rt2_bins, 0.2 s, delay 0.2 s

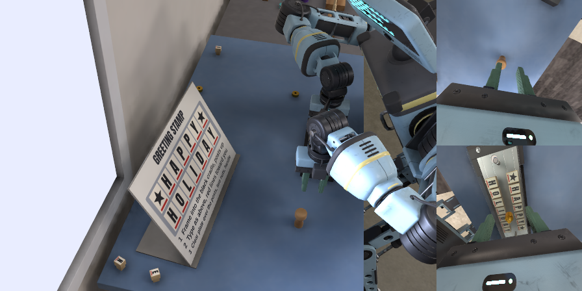R 314 29 78, 0 1 -100, 97 -23 0, 67. L 397 297 131, 0 -1 -100, -99 12 0, 32. Base. Camera 670 1083 1033, -2 -72 -69, -100 1 2

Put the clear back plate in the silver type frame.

0 128 128 126 128 128 128 130 128 128 128 128 128 128 181 128 128 128
